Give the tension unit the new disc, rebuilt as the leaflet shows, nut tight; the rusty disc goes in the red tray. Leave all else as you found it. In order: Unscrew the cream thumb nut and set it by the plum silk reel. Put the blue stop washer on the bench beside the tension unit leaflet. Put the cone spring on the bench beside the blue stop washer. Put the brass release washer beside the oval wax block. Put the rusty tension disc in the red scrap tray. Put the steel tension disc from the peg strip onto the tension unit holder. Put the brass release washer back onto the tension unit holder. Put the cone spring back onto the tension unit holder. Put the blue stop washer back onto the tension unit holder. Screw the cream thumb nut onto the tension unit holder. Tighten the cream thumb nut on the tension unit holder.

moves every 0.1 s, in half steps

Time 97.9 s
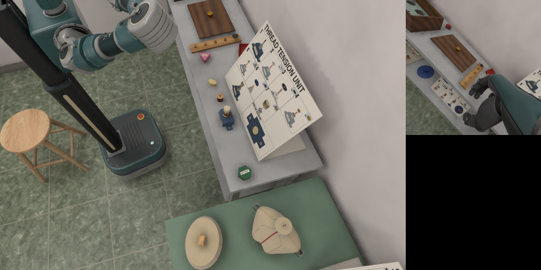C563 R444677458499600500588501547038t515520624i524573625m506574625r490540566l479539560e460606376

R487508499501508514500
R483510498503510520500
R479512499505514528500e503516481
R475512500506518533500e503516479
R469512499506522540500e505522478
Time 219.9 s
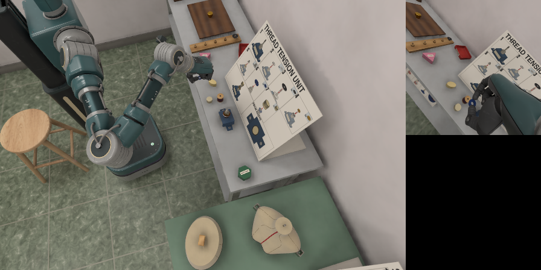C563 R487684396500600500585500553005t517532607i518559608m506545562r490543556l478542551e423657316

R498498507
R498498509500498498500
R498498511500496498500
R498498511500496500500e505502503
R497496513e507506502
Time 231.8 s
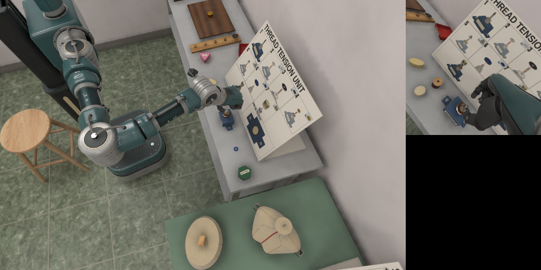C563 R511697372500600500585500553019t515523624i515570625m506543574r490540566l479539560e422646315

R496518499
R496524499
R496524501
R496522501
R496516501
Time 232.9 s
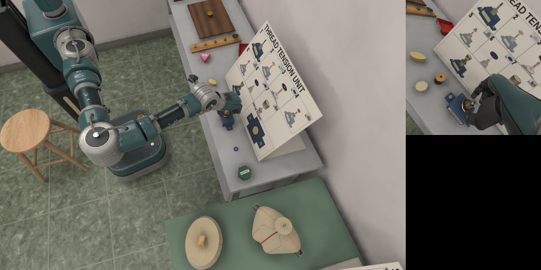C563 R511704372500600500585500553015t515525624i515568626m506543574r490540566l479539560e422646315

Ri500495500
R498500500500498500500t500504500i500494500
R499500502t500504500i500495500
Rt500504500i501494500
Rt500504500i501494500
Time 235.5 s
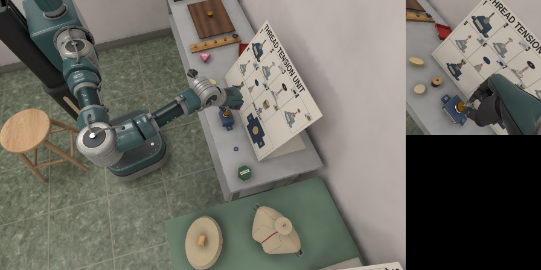C563 R511696369500600500584500554004t515532624i516559626m507545563r490542556l478542551e421646315

R506498433
R508502416
R507518412e479502491
R506540422e486506493
R503562452
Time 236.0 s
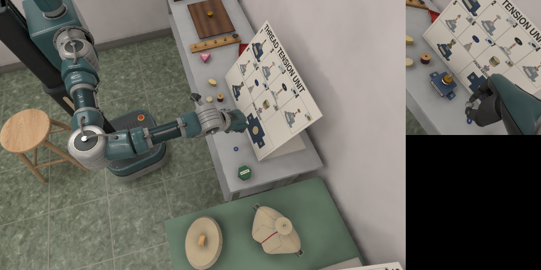C563 R513702349500600501584500554004t515532624i516559626m507545563r490542556l478542551e416646313

R500576482
R498572499
R498554500
R497536503500502498500
R497522503
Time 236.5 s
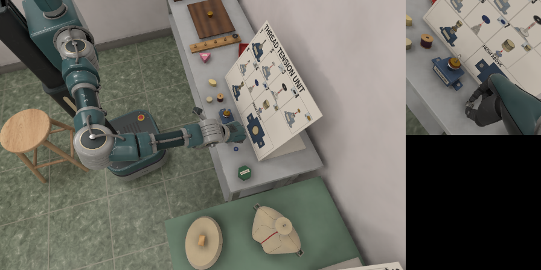C563 R513717348500600500585500553004t515532624i516559626m507545563r490542556l478542551e418646313

R497510503
R499502502
hold
hold
Rt501504499i501496499
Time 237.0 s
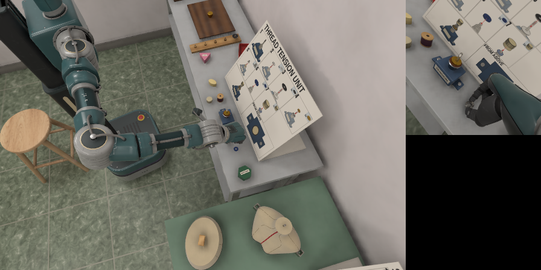C563 R513718348501600500585499553005t515532624i516558626m507545563r490542556l478542551e418646313

R499500502500502500500t500501500i500501500
Rt500499500
R497498503500498500500t500499500i500502500
R496484501t500498500i500502500
R498468500t500497500i499503500
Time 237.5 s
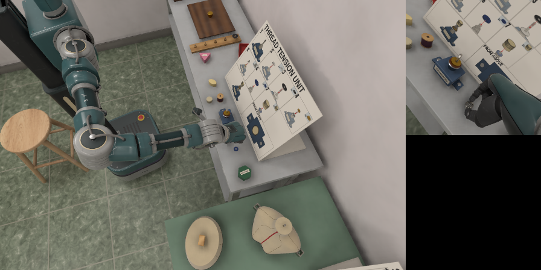C563 R513717348500600500585500553008t515529625i516560626m507545563r490542556l478542551e418646313

R499448502t500492500i499510500m500500502r500500503l500499503
R499438502t500494500m500499507r500499504
R498446500t500497500m500500505r500497504l501498506
R498462500m500500503r500499505l500499503
R499480502m500500502l500500503
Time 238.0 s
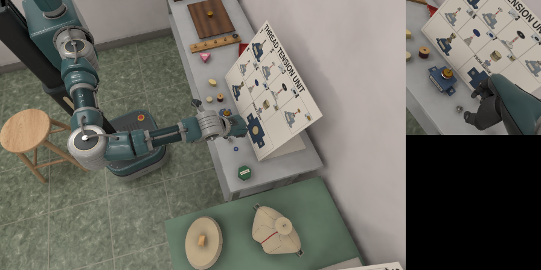C563 R513704348501600500585499553019t515523625i515570626m507544569r490540562l478540556e416646313

Rr500500504l500500502
R497498503m500500502r500500502
Rm500500502r500500502l501500501
Rl501500501
Rt500496501i500505501m499500502
Rt500486501i500517501
R498498500t500474500i500527499m500500502
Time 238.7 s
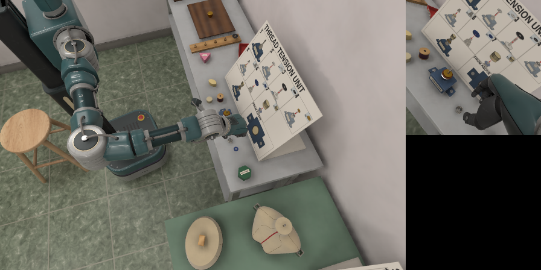C563 R513704348500600500585499553022t515521625i515574627m506544572r490540566l479540559e415645312

Rt500470498i500528497
Rt500478497l500499501
hold
hold
hold
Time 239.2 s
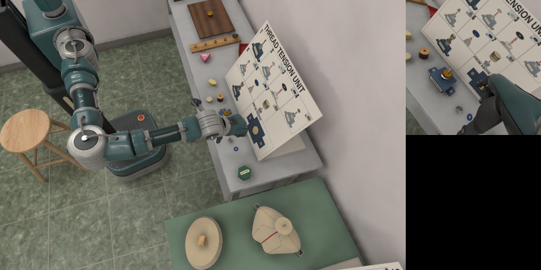C563 R513704348500600500585499553071t515489623i515605624m507544574r490540566l479539560e415645312

R497482503t500507501i500498501
R498468507t500513502i500492502
R495464528t500514500i500489501
R492470551t500512494i500488500
R490482568499500502500t500511489i500489494
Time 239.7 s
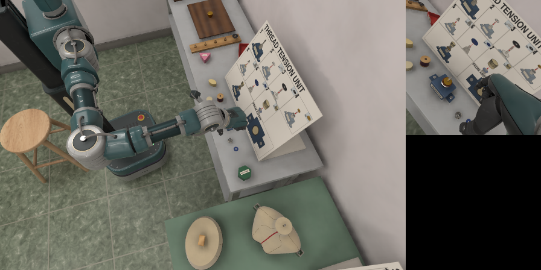C563 R513698352501600500585499553052t515502624i515595626m507544574r490540566l479539560e416645313

R492492576t501511484i500488486
R490500577t501510488i501488484
R490502570i501490489
R491510547i501495495
R494516524t500505499
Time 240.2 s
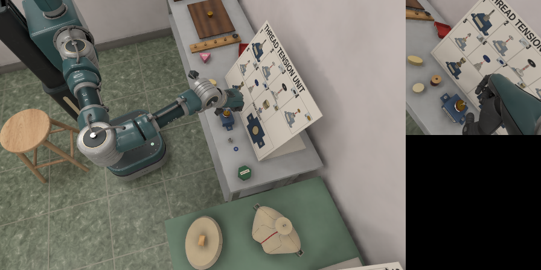C563 R512697370500600500585501553027t516517607i516576608m507544574r490540566l479539560e422646315

R496514507t500501499i500499499
Rt500503499i500497499m500500499r500500499l500501499
Rt500501500i500500501m500500501r500500501l501500500
Rt500501500i500498500m499500500r500500499
R498500500m500500501r500500501
R498512500r500499500
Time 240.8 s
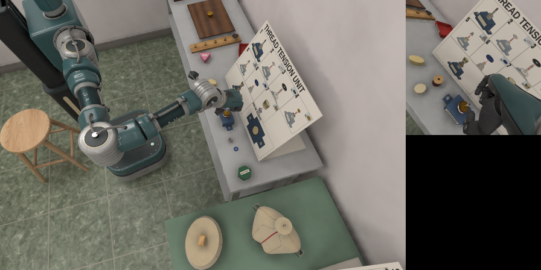C563 R511700371500600500585500553022t516521606i517572607m506544574r490540566l479539560e422646315

R498528500t501503499i501495499m500500497r500500498l500500498
R498538500t501501500i500500501m499500500r499500500l500501500
R498536500m500500501r500500501
R497528503l500500501
R497520503i500501500
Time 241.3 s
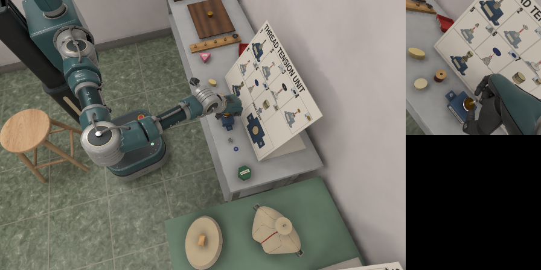C563 R511708371499600500585501553020t517522606i517572608m506544574r490540566l479539559e423646315

R496510501
R498502500
hold
hold
Rt500505500i500495500
R499498502500502500500
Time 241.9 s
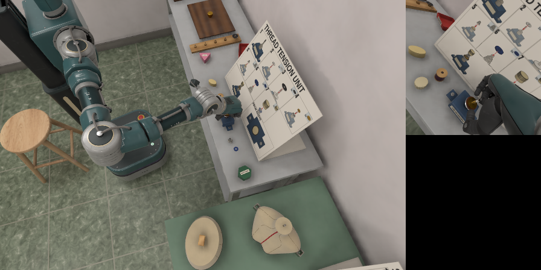C563 R511709371500600500585501553017t517524606i517569608m506544575r490540566l479539560e423646315

Ri500495500
R496498501500498500500i501495500
Rt500501500i500495500
Rt501502500i501495500
Rt501503500i501495500
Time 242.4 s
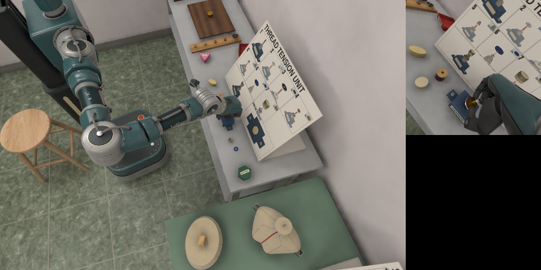C563 R511709371499600500584501554009t518528606i518562608m506544575r490540566l479539560e423646315

Rt500504500i501495500
Rt500499500i500499499
Rt500502499i500497498m500500499r500500499l500500499
Rt500503498i500496497m500500497r500500497l500500497
hold
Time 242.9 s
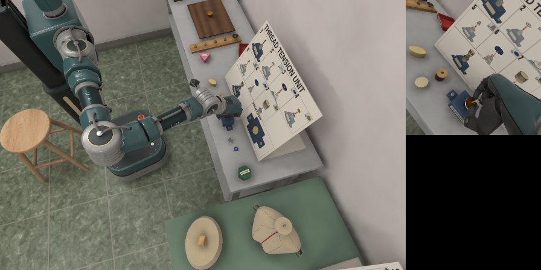C563 R511709371499600500584501553008t518529607i518562608m506544573r490540564l478539558e423646315

Rt500503498i501495498m500500497r500500497l501500497
R499498502t500503498i501494497m500500497r500500497l501501498
R499492502t500504498i501493497m500500497r500500497l501501498
R499482502
R496470501t500505497m500500497r500500497l500500498
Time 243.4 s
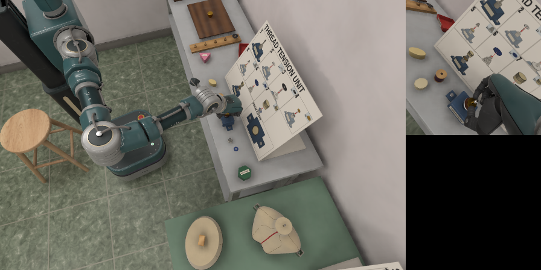C563 R511707371499600500584501553008t518530607i518562608m506544569r490540561l479540555e423646315

R496462501
R497464503m500500497r500501497l500500498
R499470502
R498482500m500500497l500501498
Rm500501498r499501499
